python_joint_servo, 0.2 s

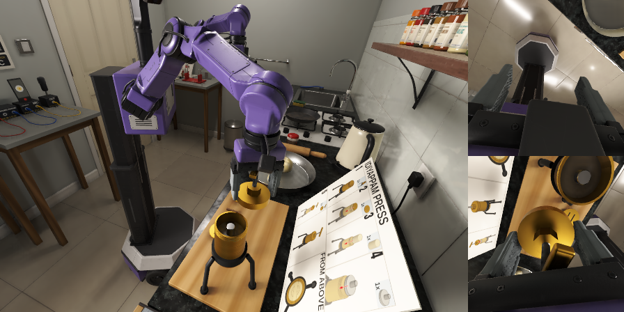R joints 144 18 -56 71 47 -89 -130, 409 -645 227, 0 0 -100, -100 -9 0, 76. L joints 137 6 78 75 96 120 -154, 422 -46 356, 0 0 -100, 0 -100 0, 94. Torso joints 786. Camera 308 -1004 542, 12 84 -52, 99 -10 6
right.servo_j([2.513, 0.321, -0.979, 1.244, 0.827, -1.550, -2.276])
right.gripper.move(0.076)
left.servo_j([2.395, 0.104, 1.359, 1.304, 1.671, 2.096, -2.693])
left.gripper.move(0.094)
torso.move(0.786)

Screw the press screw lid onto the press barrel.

right.servo_j([2.555, 0.435, -1.044, 1.116, 0.813, -1.654, -2.251])
right.gripper.move(0.066)
left.servo_j([2.395, 0.103, 1.359, 1.303, 1.671, 2.097, -2.693])
